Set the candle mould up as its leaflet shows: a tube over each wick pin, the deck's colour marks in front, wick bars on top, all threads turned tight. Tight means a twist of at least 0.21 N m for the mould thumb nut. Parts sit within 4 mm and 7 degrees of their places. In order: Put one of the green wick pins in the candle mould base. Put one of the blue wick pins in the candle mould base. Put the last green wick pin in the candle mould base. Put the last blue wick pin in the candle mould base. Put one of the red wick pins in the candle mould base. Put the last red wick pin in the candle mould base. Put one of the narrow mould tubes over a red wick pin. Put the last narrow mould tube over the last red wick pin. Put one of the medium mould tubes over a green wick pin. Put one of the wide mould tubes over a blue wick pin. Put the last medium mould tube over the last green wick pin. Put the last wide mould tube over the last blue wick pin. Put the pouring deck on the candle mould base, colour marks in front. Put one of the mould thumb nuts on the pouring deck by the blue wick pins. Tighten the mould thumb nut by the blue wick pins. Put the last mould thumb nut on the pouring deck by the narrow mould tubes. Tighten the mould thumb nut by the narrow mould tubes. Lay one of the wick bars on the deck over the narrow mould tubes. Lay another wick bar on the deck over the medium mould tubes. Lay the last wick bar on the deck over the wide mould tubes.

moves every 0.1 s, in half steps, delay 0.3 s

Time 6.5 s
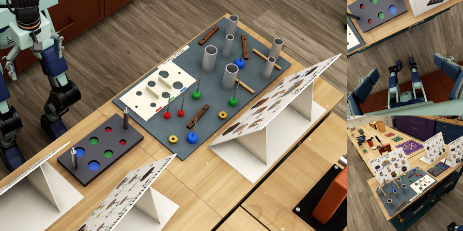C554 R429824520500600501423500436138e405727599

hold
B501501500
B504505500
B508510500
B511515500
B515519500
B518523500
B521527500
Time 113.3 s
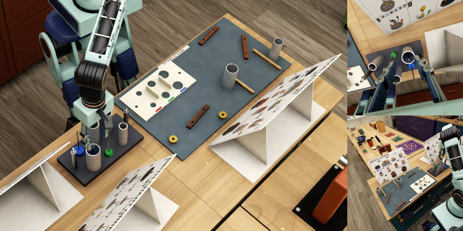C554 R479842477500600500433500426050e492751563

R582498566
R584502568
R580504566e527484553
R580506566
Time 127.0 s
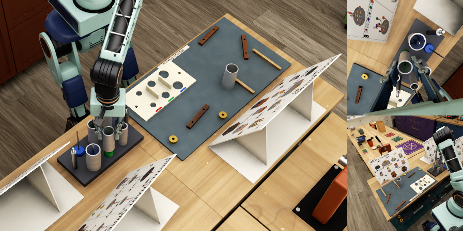C554 R485856485500600501400500495035e501755564

R500518500
R502516500
R502508500
hold
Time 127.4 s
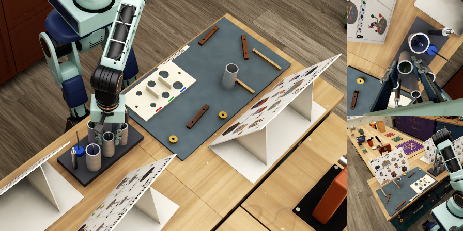C554 R485861485500600501400500495035e501756563

hold
R500500500
hold
hold
hold
R500500500500500500510
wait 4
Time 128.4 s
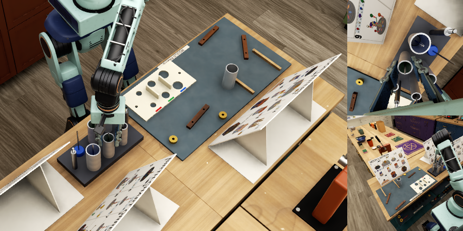C554 R485861485500600500400500495035e501757562

hold
R500492500
R500474500
R504448502500500500514
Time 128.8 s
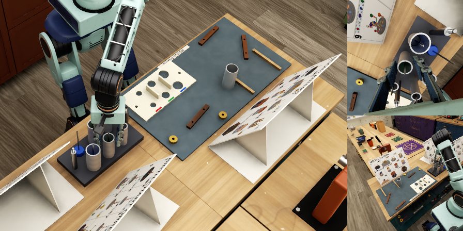C554 R485862485500600501400500495045e501757562

R510424506
R520416517
R535424531
R557442544
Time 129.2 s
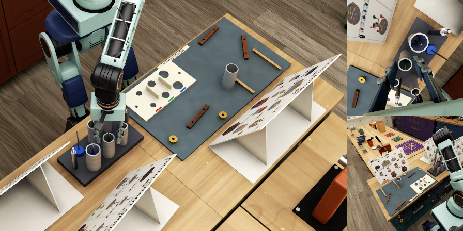C554 R486854485500600500400500495049e500752566

R570466556e524472559
R580482562e528478561
R580496564
R580504564
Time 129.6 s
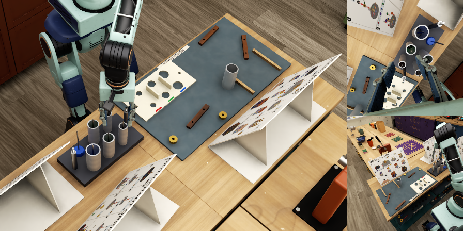C554 R495839492500600500400500495059e502744578

R582510564
R582512564
R580512564e521494547
R580510564e523498547
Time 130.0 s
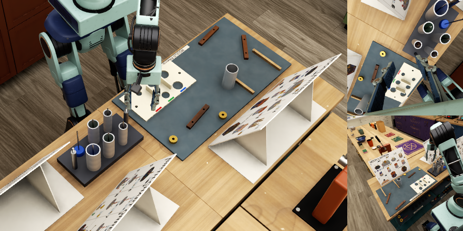C554 R512838507500600500400500495059e507740590

R582512564
R580512562
R580512564
R580512564
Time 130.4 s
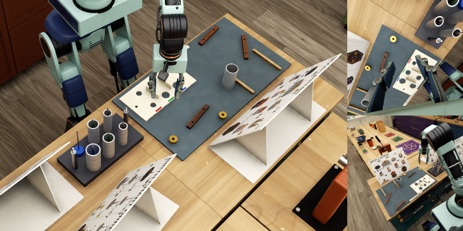C554 R530841521500600500400500495059e511739601

R582512566
R582512566e525512539
R580510564
R578512562
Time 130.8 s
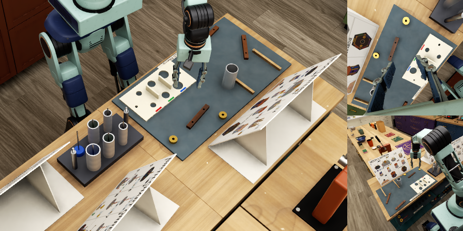C554 R547844535499600500400499495059e515740609

R580512564
R578512562
R574514560
R563512550
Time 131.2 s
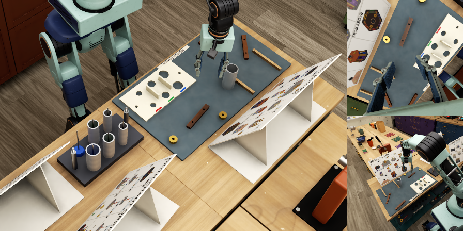C554 R565846549499600500400499495059e520744616

R549510539e521520521
R531508527
R516504512
hold
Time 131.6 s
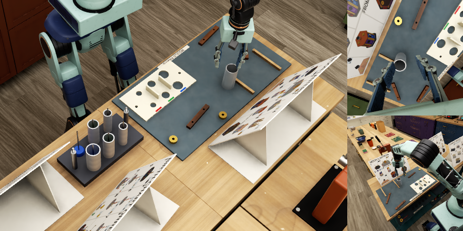C554 R580849561499600500400499495059e526748621

hold
R500500500500500500500
R498506500
R498522502
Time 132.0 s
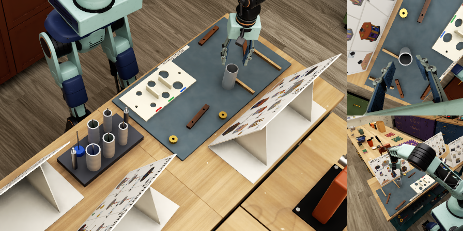C554 R583849563499600500400499495059e526749622

R498540504
R500552502
R500552500
R500542500
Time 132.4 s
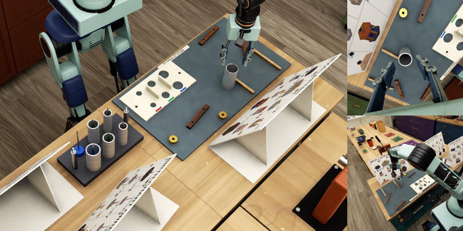C554 R583852564499600500400499495059e528751622

R500530500
R500518500
R500510500
R500504500
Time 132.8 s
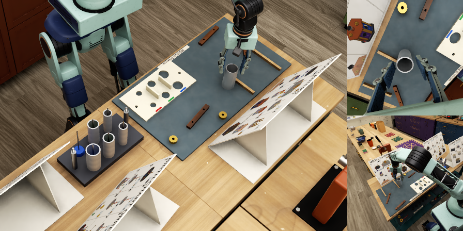C554 R583862564499600500400499495059e531754621

hold
hold
R500498500500500498479
hold
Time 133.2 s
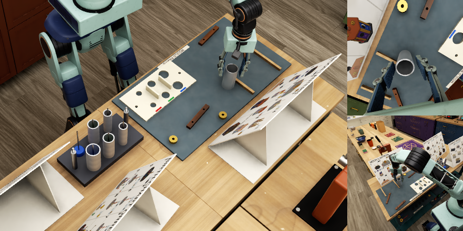C554 R583865564499600500400499495059e531754621

hold
hold
hold
hold
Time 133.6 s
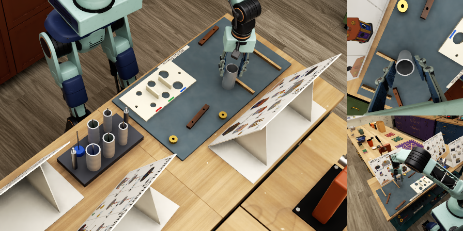C554 R583864564500600500400500495043e530754621

R500492500500500500495
R500472500
R500454500
R500450500
R500462500
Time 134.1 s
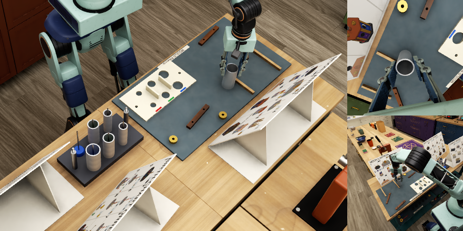C554 R583862564500600500400500495043e530753621

R500480500
hold
hold
R482494487
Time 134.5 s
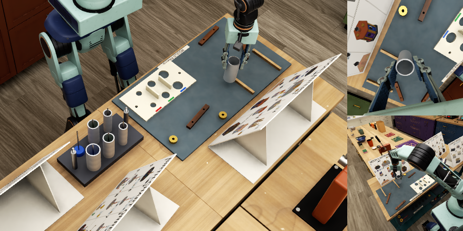C554 R583854564500600500400500496043e527750621

R461486475e486486494
R439478460e476478489
R423474450e469470481
R416472446
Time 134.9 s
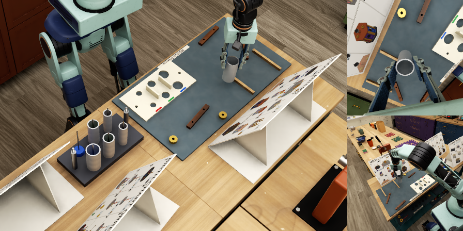C554 R579853561500600500400500495043e525748621

R414470444
R416470446
R414468444
R414470442
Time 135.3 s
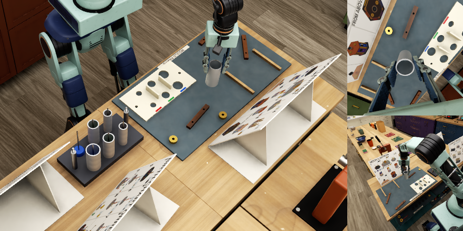C554 R561847550501600501400501495043e517741616

R414470444500500502500e475486477
R414470444
R414470444
R414470444
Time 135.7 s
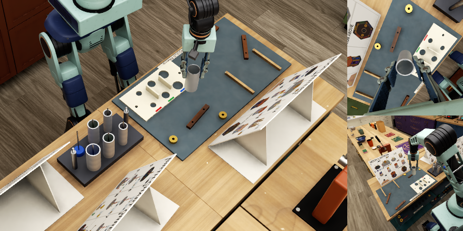C554 R542840538501600501400501495043e509736610

R416470446
R416470446
R414472446e485500470
R412474443
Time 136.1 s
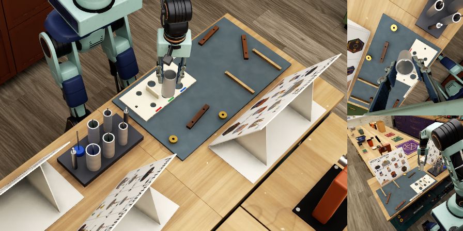C554 R524834525501600501400501495043e503733604

R412476441
R412480441
R414486444
R412490443
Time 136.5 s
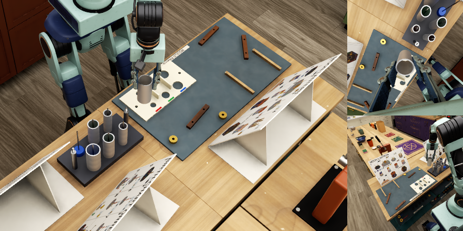C554 R505828513501600501400501495043e499734596

R410494441e490520446
R410500441
R412506441
R416510446
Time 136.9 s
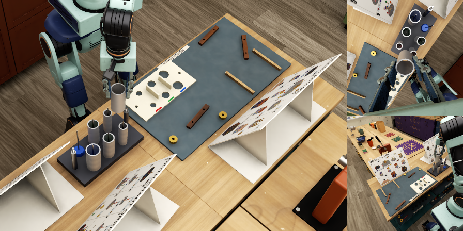C554 R485825501501600501400501495043e496737584

R425514454
R441516464
R459514473
R478506485
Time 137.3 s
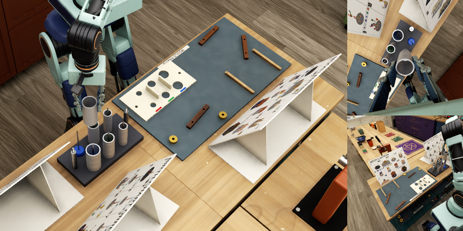C554 R467828489501600501400501495043e490743571

R494500496
hold
hold
R502522500
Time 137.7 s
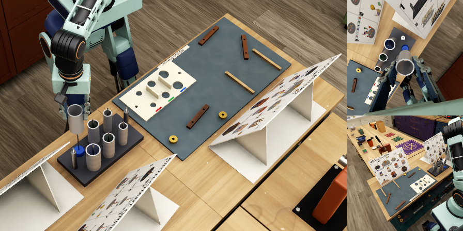C554 R462829485501600501400501495043e488745566

R502546500e512514488
R502570498
R500578498
R498584500
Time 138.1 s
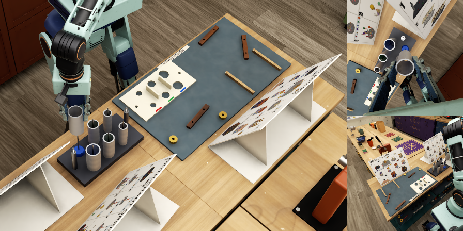C554 R462834485501600501400501495043e489747565

R498578502
R500560502
R500544500
R500530500
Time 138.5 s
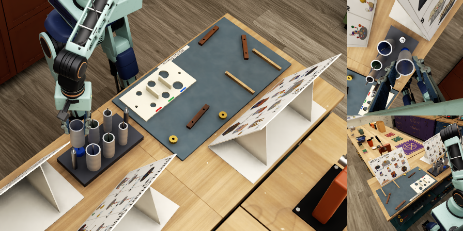C554 R462852485501600501400501495043e491752561

R500520500
R500516500
R500514500
R500508502
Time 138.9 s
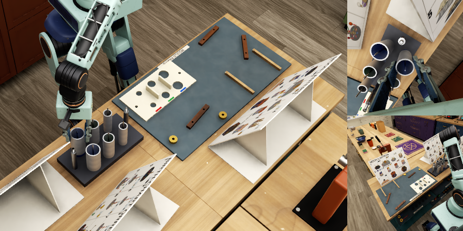C554 R462859485500600501400500495043e491754559

R500502502e506506500
hold
hold
hold
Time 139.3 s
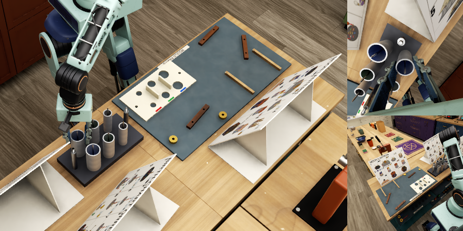C554 R462861485501600500400501495043e491755558

R500500500500500500510
hold
hold
hold
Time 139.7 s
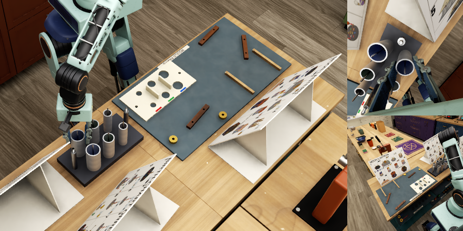C554 R462861485500600500400501495045e492756558

R500496500
R500476500
R500452502500500500530
R508428508500498500500
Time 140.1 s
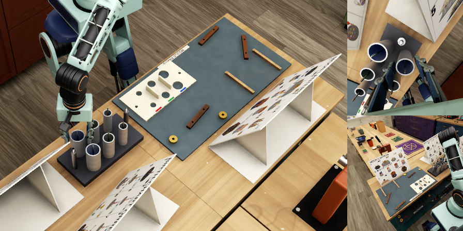C554 R462861485500600500400501495053e492755558

R518412517500494500500
R535422537500488500500
R550438555500482500500
R564460570502476500500e516450576
